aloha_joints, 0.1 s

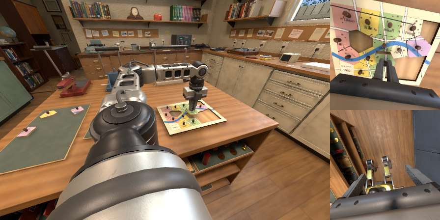R joints 152 40 -108 107 -40 100 -116, 306 -153 331, 0 0 -100, 0 -100 0, 110. L joints 91 89 -90 95 88 -91 -89, 365 520 66, 1 3 -100, 100 -7 1, 10. Torso joints 294. Base. Head 72 35. Camera 67 84 405, 25 78 -57, 95 -31 0
[1.596, 1.560, -1.574, 1.649, 1.544, -1.580, -1.555, 0.09, 2.645, 0.701, -1.891, 1.872, -0.696, 1.743, -2.028, 1.00, 0.294, 0.000, 0.000, 0.000, 1.259, 0.608]

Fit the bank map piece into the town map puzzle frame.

[1.587, 1.558, -1.579, 1.641, 1.551, -1.569, -1.561, 0.00, 2.644, 0.700, -1.891, 1.871, -0.696, 1.743, -2.028, 1.00, 0.294, 0.000, 0.000, 0.000, 1.259, 0.608]
